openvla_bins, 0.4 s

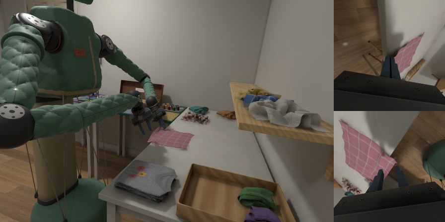R -113 109 991, 25 82 51, -85 44 -29, 33. L -23 112 1213, 41 85 -33, 64 -52 -56, 2. Base. Camera 1213, 8 -96 -25

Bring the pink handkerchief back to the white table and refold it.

131 118 128 102 95 127 76 128 128 128 128 128 128 7 128 128 128
